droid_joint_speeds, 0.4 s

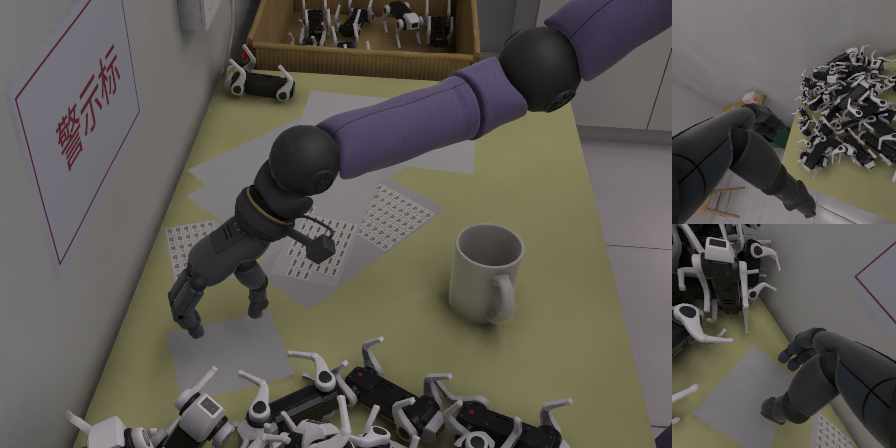R joints 36 28 -7 56 18 -53 15, 598 -481 63, -1 -1 -100, 93 -37 -1, 51, tips 17 7 105, 26 74 106, 7 74 106. L joints 68 5 -59 105 28 -114 67, 477 -7 341, 0 0 -100, -100 0 0, 83, tips 17 11 104, 26 -92 107, 7 -92 107. Torso joints 394. Camera 914 69 716, -50 -58 -64, -77 64 2

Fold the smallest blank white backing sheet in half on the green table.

[0.07, -0.09, -0.03, -0.40, -0.02, 0.33, -0.06, 0.38, 0.000, 0.000, 0.000, 0.000, 0.000, 0.000, 0.000, 0.000, 0.000, 0.00, 0.00, 0.00, 0.00, 0.00, 0.00, 0.00, 0.00, 0.000, 0.000, 0.000, 0.000, 0.000, 0.000, 0.000, 0.000, 0.000, 0.000]
